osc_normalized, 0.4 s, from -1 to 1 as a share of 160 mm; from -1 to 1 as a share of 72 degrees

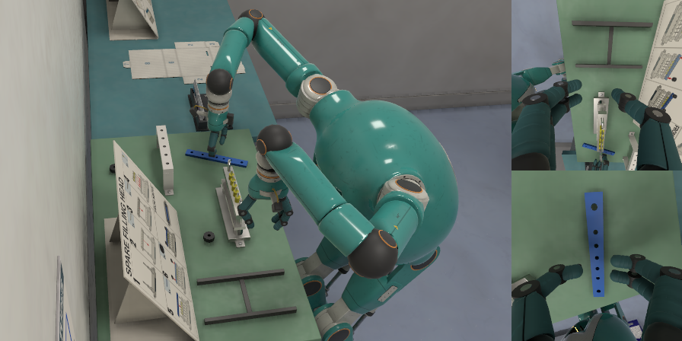R 367 -294 42, 0 0 -100, -54 -84 0, 35, tips 0 -27 129, 12 25 130, -12 25 131. L 407 164 193, 0 0 -100, 98 -17 0, 42, tips 0 30 146, 12 -29 147, -12 -29 147. Base. Camera 856 1053 1202, -32 -69 -65, -93 35 8

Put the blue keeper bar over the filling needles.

[-0.003, -0.001, -0.193, 0.000, 0.000, 0.000, 0.45, 0.000, 0.000, 0.000, 0.000, 0.000, 0.000, 0.000, 0.000, 0.000, 0.000, 0.000, 0.000, 0.000, 0.000, 0.000, 0.33, 0.000, 0.000, 0.000, 0.000, 0.000, 0.000, 0.000, 0.000, 0.000, 0.000, 0.000, 0.000]
